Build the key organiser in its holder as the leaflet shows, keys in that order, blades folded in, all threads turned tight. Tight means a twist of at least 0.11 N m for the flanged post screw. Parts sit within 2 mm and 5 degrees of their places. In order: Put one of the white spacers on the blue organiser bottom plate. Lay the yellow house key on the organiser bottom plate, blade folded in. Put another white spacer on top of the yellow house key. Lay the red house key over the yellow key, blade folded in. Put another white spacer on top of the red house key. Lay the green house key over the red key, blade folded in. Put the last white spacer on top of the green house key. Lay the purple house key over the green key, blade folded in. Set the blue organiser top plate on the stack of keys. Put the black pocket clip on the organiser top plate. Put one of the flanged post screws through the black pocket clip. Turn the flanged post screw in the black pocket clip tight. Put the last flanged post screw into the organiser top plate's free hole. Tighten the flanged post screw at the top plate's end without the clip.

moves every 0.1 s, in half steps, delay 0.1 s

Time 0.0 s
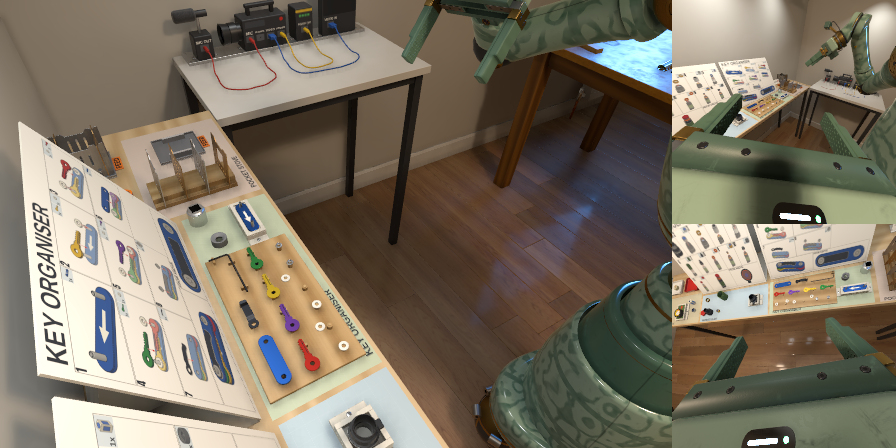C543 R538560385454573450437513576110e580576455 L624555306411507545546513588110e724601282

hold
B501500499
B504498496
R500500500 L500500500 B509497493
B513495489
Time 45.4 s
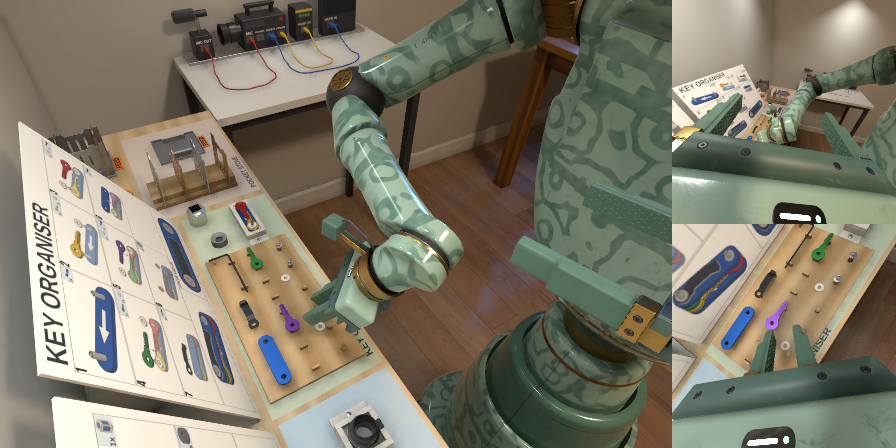C543 R497634342440578517527499596025e512579403 L545555308433507574574513566110e631602250

R504506496
R502502500
hold
hold
hold
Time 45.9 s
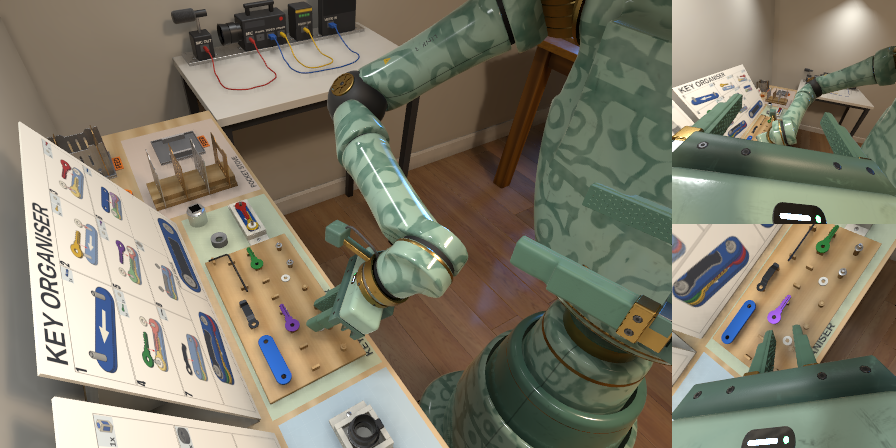C543 R498635341440578516526500597025e512579401 L545555308433507574574513566110e631602250

hold
R500506500500500500497
R500512500
R500520502
R500522502
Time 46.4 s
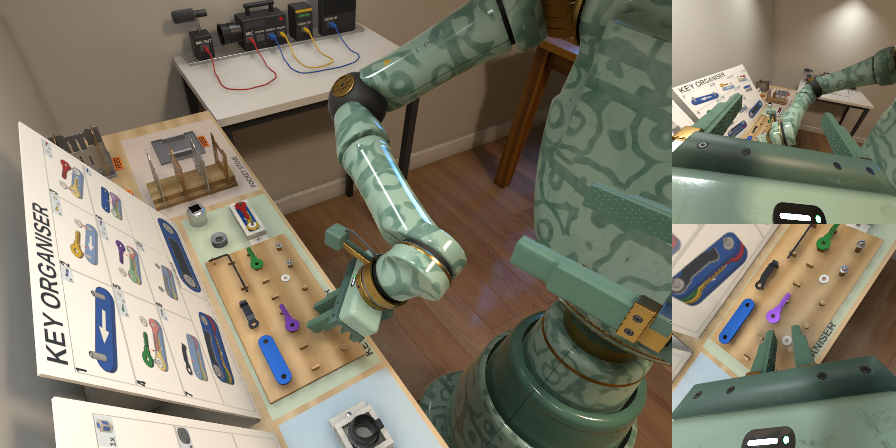C543 R498637341440578516526500597022e512580401 L545555308433507574574513566110e631602250

R502516500
R500508500
R500504500500500500497
R500502502500500500497
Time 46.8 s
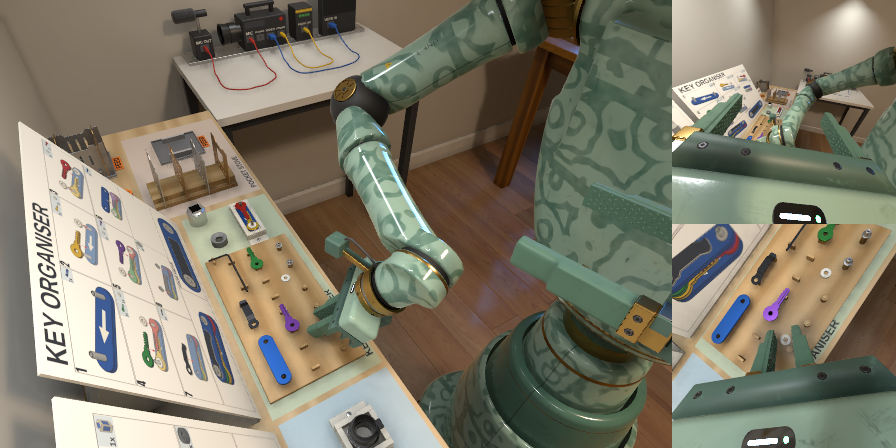C543 R498640341440578516526500597020e513581401 L545555308433507574574513566110e631602250

hold
hold
R502502502500500500497
hold
R500502502500500498497
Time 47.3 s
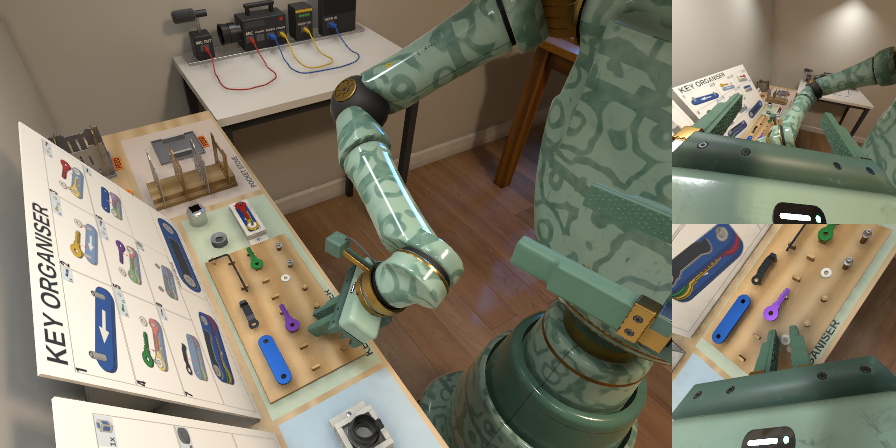C543 R498640341440578516526500597016e513581401 L545555308433507574574513566110e631602250

hold
R500502502500500500497
hold
R500502502500500500497
